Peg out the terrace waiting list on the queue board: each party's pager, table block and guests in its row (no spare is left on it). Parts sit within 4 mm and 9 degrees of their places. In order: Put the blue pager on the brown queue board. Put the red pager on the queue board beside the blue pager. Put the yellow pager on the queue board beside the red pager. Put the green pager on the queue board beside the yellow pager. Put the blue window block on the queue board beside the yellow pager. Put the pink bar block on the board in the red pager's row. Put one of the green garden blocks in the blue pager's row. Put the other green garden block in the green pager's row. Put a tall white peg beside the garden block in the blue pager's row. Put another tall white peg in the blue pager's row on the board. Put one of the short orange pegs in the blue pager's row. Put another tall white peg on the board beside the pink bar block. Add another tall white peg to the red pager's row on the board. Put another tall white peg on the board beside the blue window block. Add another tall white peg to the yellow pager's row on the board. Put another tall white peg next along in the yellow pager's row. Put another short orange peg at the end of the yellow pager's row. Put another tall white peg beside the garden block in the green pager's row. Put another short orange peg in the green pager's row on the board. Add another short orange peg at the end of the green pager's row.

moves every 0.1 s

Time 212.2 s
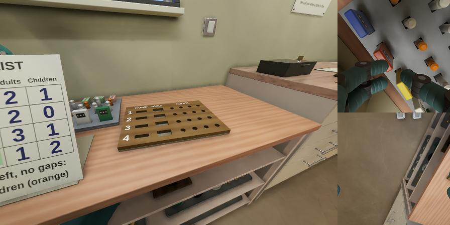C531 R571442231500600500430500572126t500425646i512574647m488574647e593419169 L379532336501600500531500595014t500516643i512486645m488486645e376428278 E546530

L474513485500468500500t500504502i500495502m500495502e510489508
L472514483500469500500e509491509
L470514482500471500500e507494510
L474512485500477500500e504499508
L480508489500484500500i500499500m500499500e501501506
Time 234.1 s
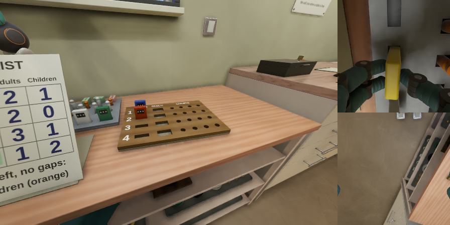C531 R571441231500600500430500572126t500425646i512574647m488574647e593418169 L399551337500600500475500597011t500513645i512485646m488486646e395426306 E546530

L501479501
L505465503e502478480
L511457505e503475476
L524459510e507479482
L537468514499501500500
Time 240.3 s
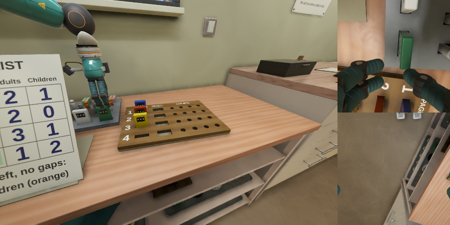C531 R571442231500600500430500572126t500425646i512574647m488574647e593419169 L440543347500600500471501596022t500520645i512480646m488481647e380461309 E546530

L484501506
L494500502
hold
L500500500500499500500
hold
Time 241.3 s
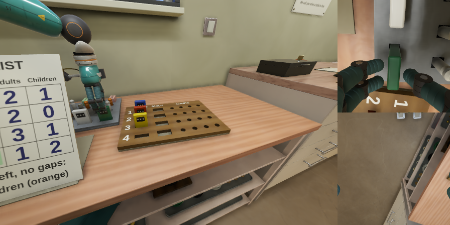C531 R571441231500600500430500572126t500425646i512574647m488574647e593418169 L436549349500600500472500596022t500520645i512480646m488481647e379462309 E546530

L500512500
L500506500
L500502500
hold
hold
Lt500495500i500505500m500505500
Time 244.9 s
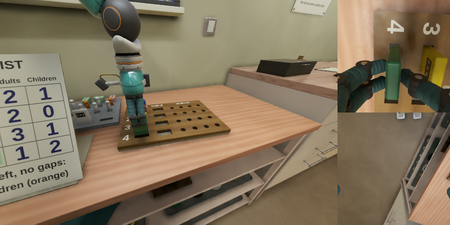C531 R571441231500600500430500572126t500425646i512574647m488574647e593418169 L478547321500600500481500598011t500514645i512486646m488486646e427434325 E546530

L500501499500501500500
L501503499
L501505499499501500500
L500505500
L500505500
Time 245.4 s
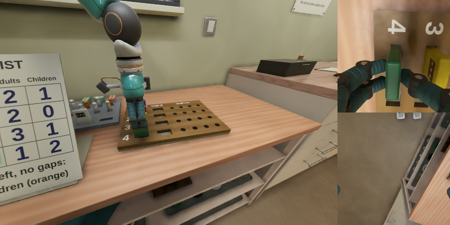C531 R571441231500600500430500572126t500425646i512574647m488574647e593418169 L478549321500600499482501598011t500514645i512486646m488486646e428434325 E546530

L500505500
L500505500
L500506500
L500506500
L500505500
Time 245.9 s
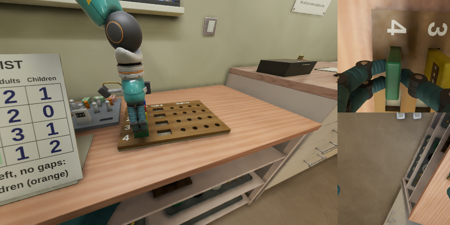C531 R571441231500600500430500572126t500425646i512574647m488574647e593418169 L478552321500600499482501598011t500514645i512486646m488486646e431435326 E546530

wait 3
Lt500495498i500504498m500504498
Lt500499500i500501500m500501500
Lt500502500i500498500m500498500
Lt500503500i500497500m500497500
Lt500503500i500496500m500496500
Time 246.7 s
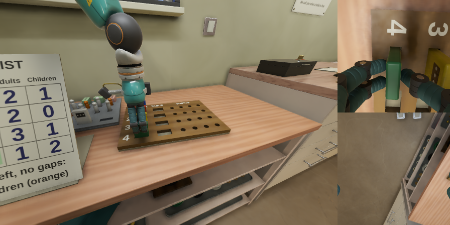C531 R571441231500600500430500572126t500425646i512574647m488574647e593418169 L478553321500600499482501598015t500516645i512484646m488484646e431435326 E546530

hold
hold
hold
L500496500
L500489500
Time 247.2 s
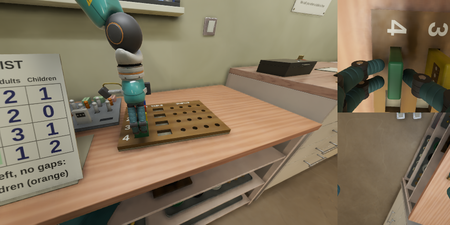C531 R571441231500600500430500572126t500425646i512574647m488574647e593418169 L478552321500600499482501598020t500518645i512481646m488481647e431435326 E546530

L500483500501500500500t500501500
L500482500
L500486500t500502500
L500493500m500499500
hold
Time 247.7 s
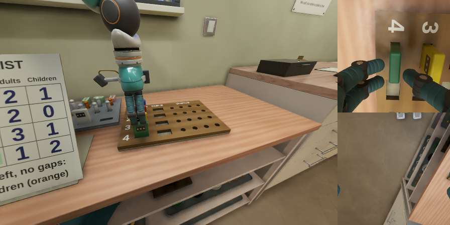C531 R571441231500600500430500572126t500425646i512574647m488574647e593418169 L478545321500600500482500598022t500520645i512481646m488481647e425433324 E546530

hold
Le497504501
Le493508502
Le490509502
Re501502502 Le489512503
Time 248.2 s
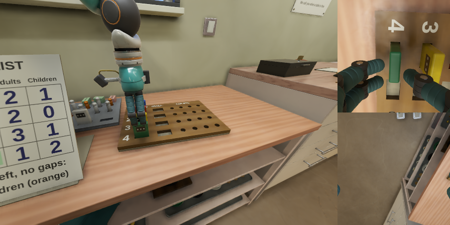C531 R571442231500600500431500572126t500425646i512574647m488574647e593418169 L478545321500600500482500598022t500520645i512481646m488480647e422436325 E546531

Le488513503
L499501500
hold
L500499500
hold
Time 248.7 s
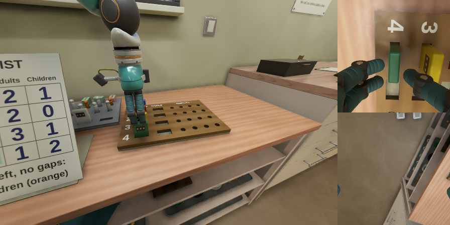C531 R571441231500600500430500572126t500425646i512574647m488574647e594418170 L478544321500600500482500598022t500520645i512481646m488480647e419438326 E546530

hold
L499500501t500501500i500498500m500499500
L496496506500498500500t500506500i500493500m500494500
L491493514500494500500e487496495
L482494525500490500500t500505500e483495493
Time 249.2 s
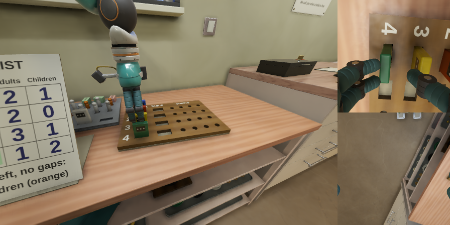C531 R571441231500600500431500572126t500425646i512574647m488574647e593418169 L476543324500600500478500598031t500524645i512476646m488476647e416438325 E546531

L473497535500486500500i500498500e481496492
L468501539500482501500e479500493
L467499541500479500500e475505492
L464500539500477500500e473510492
L461501537500475500500e473513492
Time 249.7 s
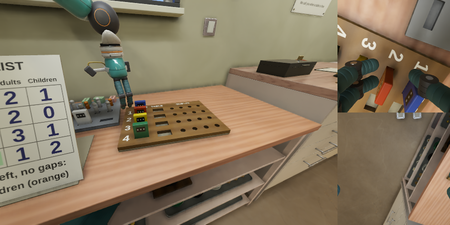C531 R571442231500600500430500572126t500425646i512574647m488574647e593419169 L457543347501600500442501582035t500527645i512474646m488475647e403440320 E546530

L459501534500473501500e475514492
L459500533500472501500
L457500531500471500500
L456500529500471500500
L454501526500470501500
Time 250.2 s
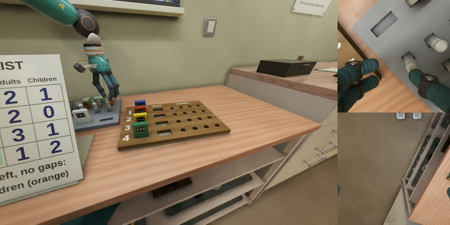C531 R571442231500600500430500572126t500425646i512574647m488574647e593419169 L437543363501600499411501545035t500527645i512474646m488474647e391447316 E546530

L453500524501470501500
L452500522501470500500
L451500520500471500500
L450500517500471501500e494503495
L450500515500472501500
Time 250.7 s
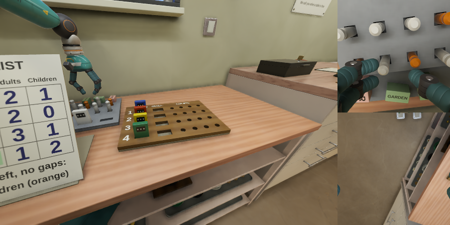C531 R571442231500600500430500572126t500425646i512574647m488574647e593419169 L408542375500600500401500485035t500527645i512474646m488474647e384452312 E546530

L449501512500473500500
L449502509500475500500
L448505506500476501500
L449507505500478501500
L451512503500481500500
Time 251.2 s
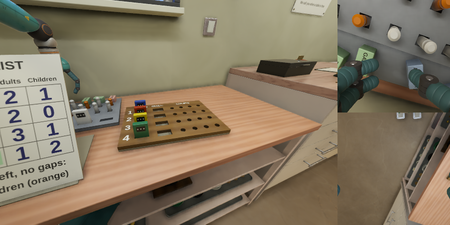C531 R571441231500600500430500572126t500425646i512574647m488574647e593418169 L380544380500600500418500443035t500527645i512474646m488474647e382456311 E546530

L456517502500484500500
L471520500500489501500
L486520500500493501500
L495512500
hold
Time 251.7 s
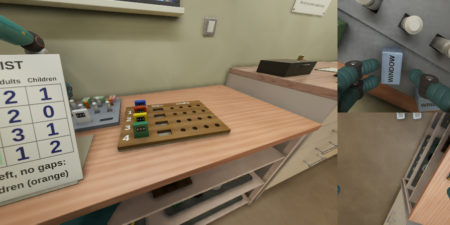C531 R571441231500600500430500572126t500425646i512574647m488574647e593419169 L369552380500600500428500431035t500527645i512474646m488474647e381469311 E546530

hold
hold
hold
Le502495501
Le505490504
Le507489507
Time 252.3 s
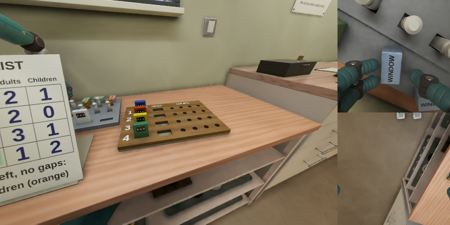C531 R571442231500600500430500572126t500425646i512574647m488574647e593419169 L369553380500600500428500431035t500527645i512474646m488474647e382466312 E546531

L501500501e507491506
Le507492506
hold
Le506493505
L501500500
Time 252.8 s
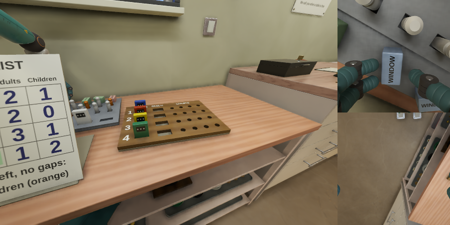C531 R571441231500600500430500572126t500425646i512574647m488574647e593418169 L369552380500600500428500431035t500527645i512474646m488474647e386462315 E546530

Le506493505
hold
Le505495505
L500501500
L501500501500501500500e505496505
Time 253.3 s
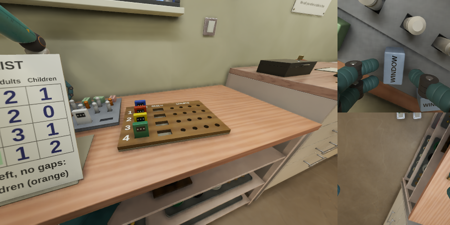C531 R571441231500600500430500572126t500425646i512574647m488574647e593419169 L369552380500600500428500431035t500527645i512474646m488474647e389460317 E546531

Le505496504
L501499501
Le503497502
Le505496504
L501500501
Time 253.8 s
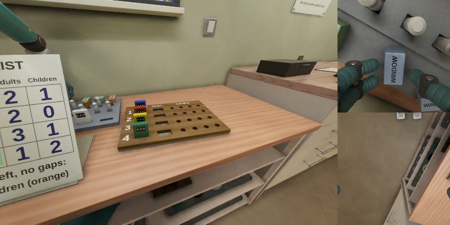C531 R571442231500600500430500572126t500425646i512574647m488574647e593419169 L369552380500600500428500431035t500527645i512474646m488474647e391458319 E546531

Le504498504
L500500500
Le504497503
hold
hold
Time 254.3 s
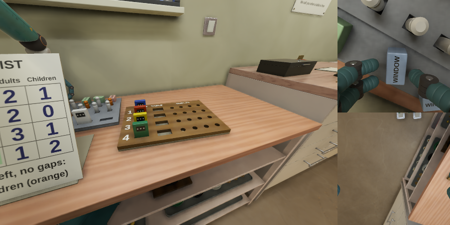C531 R571441231500600500430500572126t500425646i512574647m488574647e593418169 L369552380500600500428500431035t500527645i512474646m488474647e393457320 E546531

hold
L499507499500501500500
L498513499
L499514500
L500511500
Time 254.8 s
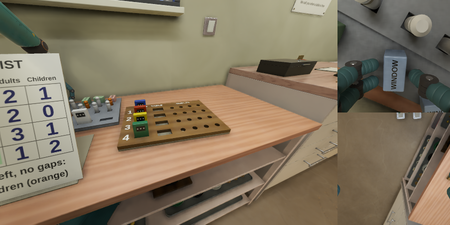C531 R571441231500600500430500572126t500425646i512574647m488574647e593418169 L369557380500600500427500431035t500527645i512474646m488474647e393460321 E546530

L500507499
hold
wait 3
Lt500496500i500504500m500504500
Li500505500m500505500
Lt500496500m500505500
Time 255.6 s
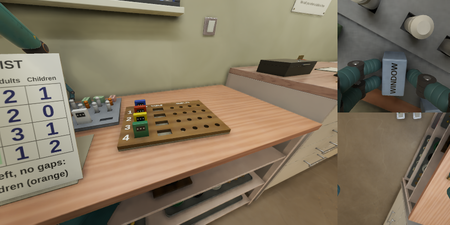C531 R571441231500600500430500572126t500425646i512574647m488574647e593418169 L368558380500600500427500431028t500523645i512478646m488478647e393461321 E546530

Lt500496500i500505500m500505500
Lt500499500i500501500m500501500
Lt500496499i500503499m500503499
Lt500492497i500506498m500506498
Lt500489496i500508497m500509497
L500498500
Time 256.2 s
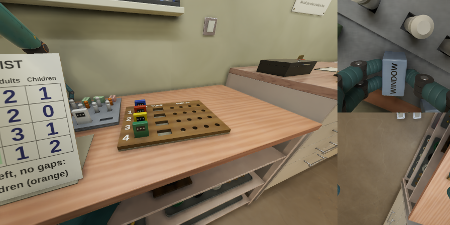C531 R571441231500600500430500572126t500425646i512574647m488574647e593418169 L368558380500600500427500431023t500521645i512480646m488481646e393461321 E546530

L501490500500502500500t500490497i500508498m500509497
L502479500500506500500
L509467498500517500500
L518461495500527500500
L526467492500532500500
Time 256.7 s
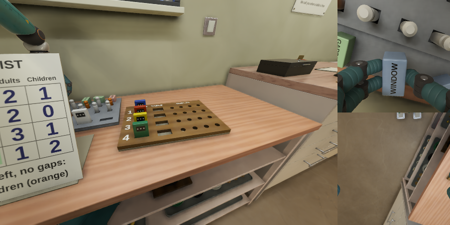C531 R571441231500600500430500572126t500425646i512574647m488574647e593418169 L372545379500600500413500450022t500520645i512481646m488481646e392449317 E546530

L533478490500534500500
L535488489500534500500
L535495490499534500500
L533499490499534500500e496493493
L532500490500534499500
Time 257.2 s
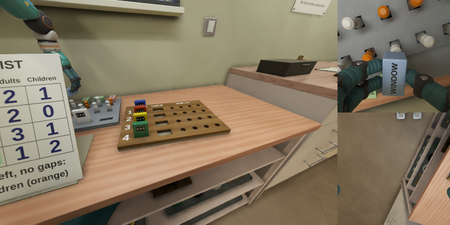C531 R571441231500600500431500572126t500425646i512574647m488574647e593418169 L390539373499600500401499513022t500520645i512481646m488481646e390439312 E546531

L531499490500533499500
L529500490499534500500
L529500491500534500500
L529500491500534500500
L528500491500533500500
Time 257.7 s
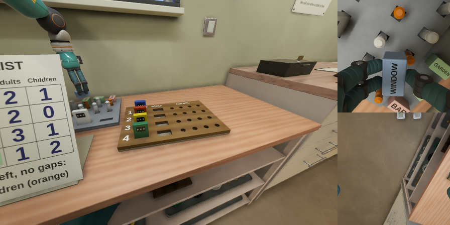C531 R571442231500600500430500572126t500425646i512574647m488574647e593418169 L406539368500600500428500570022t500520645i512481646m488481646e390437310 E546530

L527500491500533499500
L527500492500534499500
L527500492500534500500
L527500492500534500500
L526500491500534500500
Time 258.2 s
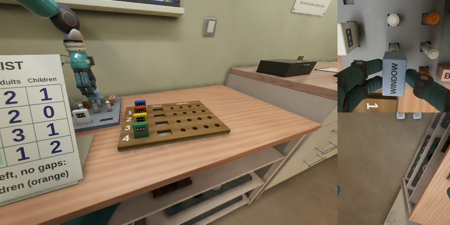C531 R571442231500600500430500572126t500425646i512574647m488574647e593418169 L421539363500600500485500599022t500520645i512481646m488481646e390438311 E546530

L525500491500533500500
L526499492500533500500
L526500492500534500500
L526500492500534500500
L526500491500534500500
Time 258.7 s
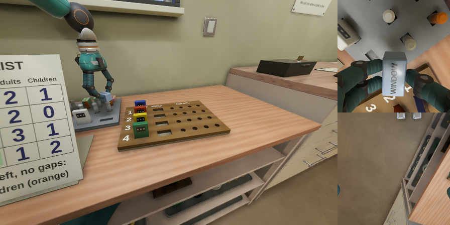C531 R571442231500600500430500572126t500425646i512574647m488574647e593418169 L435539359500600500547500588022t500520645i512481646m488481646e392440314 E546530

L526500491500534499500
L525500492500533500500
L526500492500534500500
L527500491500534500500
L527500491500534500500
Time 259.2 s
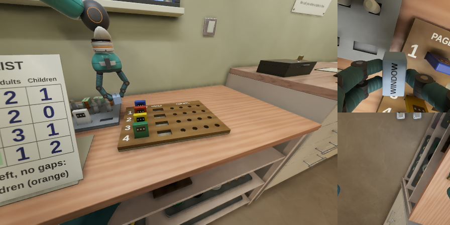C531 R571442231500600500430500572126t500425646i512574647m488574647e593418169 L449539354500600500591500542022t500520645i512481646m488481646e395445318 E546530

L527499491500534500500
L528500491500533500500
L529500491500533499500e512511512
L529500490500534499500e514510512
L530499490500534500500
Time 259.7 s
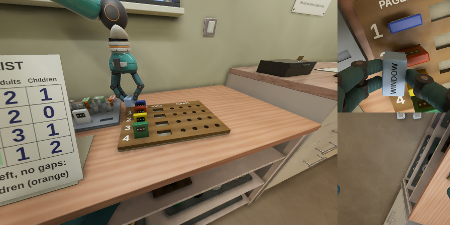C531 R571442231500600500430500572126t500425646i512574647m488574647e593419169 L464539349500600500598500480022t500520645i512481646m488481646e401452324 E546530

L530501489500534500500
L532499490500534499500
L533500489500534500500
L535503488501534500500
L536509488501534500500
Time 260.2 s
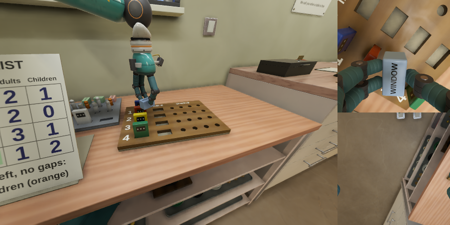C531 R571441231500600500430500572126t500425646i512574647m488574647e593418169 L482539343500600500566500425022t500520645i512481646m488481646e412461332 E546530

L532520490500533500500
L526530491500531500500e527522509
L516531494500525499500
L507525497500517499500
L501515499500508500500
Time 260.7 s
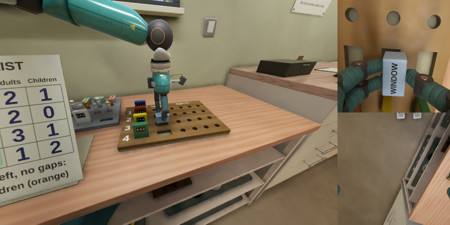C531 R571442231500600500430500572126t500425646i512574647m488574647e593419169 L494553339500600500521500402022t500520645i512481646m488481646e423472336 E546530

L500505500
hold
hold
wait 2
L499500501
L498501503
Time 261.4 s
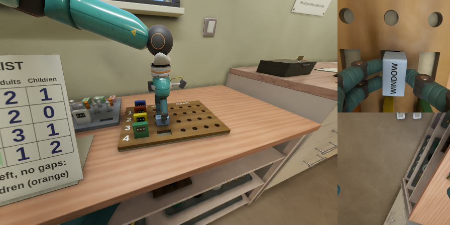C531 R571442231500600500430500572126t500425646i512574647m488574647e593419169 L493554339500600500519500402022t500520645i512481646m488481646e424472336 E546530

L498501505
L498502504500499500500
L499503502
L500505501
L500505500
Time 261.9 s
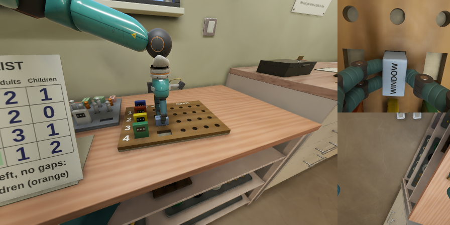C531 R571442231500600500430500572126t500425646i512574647m488574647e593419169 L493556341500600500520500402022t500520645i512481646m488481646e423473336 E546530

L500505500
L500505500
L500505500
L500504500
L500503500
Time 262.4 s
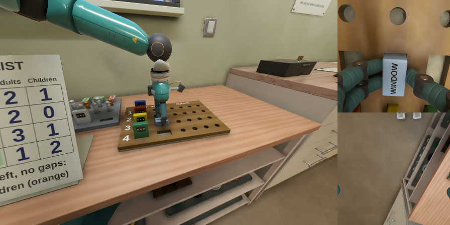C531 R571442231500600500430500572126t500425646i512574647m488574647e593419169 L493559341500600500520500402022t500520645i512481646m488481646e424474336 E546530

L500502500
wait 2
Lt500492497i500507498m500506498
Lt500497499i500503499m500502499
Lt500501500i500499500m500499500
Lt500502500i500498500m500498500
Lt500503500i500497500m500497500
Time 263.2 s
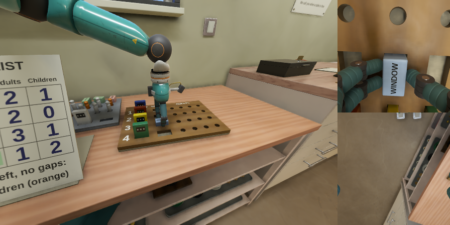C531 R571442231500600500430500572126t500425646i512574647m488574647e593419169 L493559341500600500520500402026t500522645i512480646m488480646e424475336 E546530

Lt500503500i500496500m500496500
Li500497500m500497500
Li500497500m500497500
L500499500t500501500
L500491500t500501500
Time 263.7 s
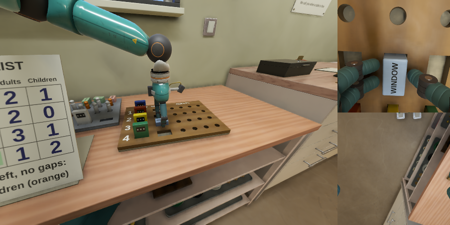C531 R571442231500600500430500572126t500425646i512574647m488574647e593419169 L493559341500600500520500402033t500525645i512475646m488475646e424474336 E546530

L499481501
L491471507500495500500
L481465515500488500500
L471470523500483500500
L463481529500479500500
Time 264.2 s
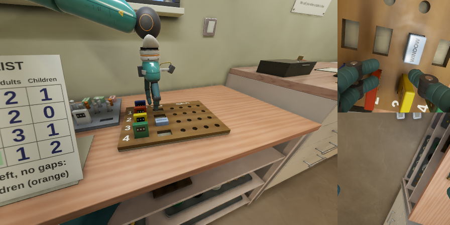C531 R571442231500600500430500572126t500425646i512574647m488574647e593419169 L483544348500600501538501408034t500526645i512475646m488475646e416465334 E546530

L458491533499475500500
L457496534499473500500
L457499534500472501500
L457500534500471501500
L456500534500470500500
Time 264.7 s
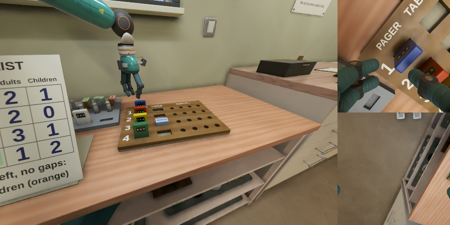C531 R571442231500600500430500572126t500425646i512574647m488574647e593419169 L460542367500600499580500440034t500526645i512475646m488475646e404457328 E546530

L456500533501470500500
L457501533501470501500
L457501533500471501500
L457502534500472500500
L457505533500474500500e504504503
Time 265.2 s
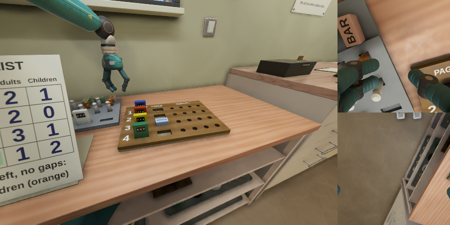C531 R571442231500600500430500572126t500425646i512574647m488574647e593419169 L437542385500600500600500490034t500526645i512475646m488475646e401457326 E546530

L460513530500478500500e507511506
L466520527501481501500
L477524518501486501500
L489522508500492500500
L496514502500496500500
